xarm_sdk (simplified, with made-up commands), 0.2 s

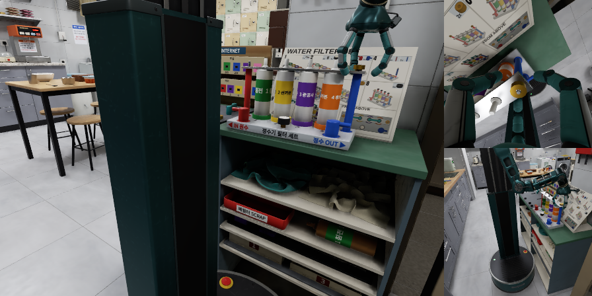R 174 415 960, 0 0 -100, 35 -94 0, 64, tips 0 -40 152, 35 20 152, -35 20 152. Base. Camera 231 -355 983, -49 80 -35, 84 53 2
arm.set_servo_cartesian([174.3, 415.0, 960.3, 179.8, -0.1, 20.6])
arm.set_gripper_position(367)
arm.move_thumb(0.0, -40.3, 152.4)
arm.move_index(34.8, 20.1, 152.4)
arm.move_middle(-34.8, 20.1, 152.4)
base.move(0.0, 0.0, 0.0)

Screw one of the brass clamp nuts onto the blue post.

arm.set_servo_cartesian([171.7, 414.8, 960.2, 179.8, -0.1, 20.6])
arm.move_thumb(0.0, -40.4, 152.4)
arm.move_index(35.3, 20.5, 152.3)
arm.move_middle(-34.6, 20.6, 152.3)
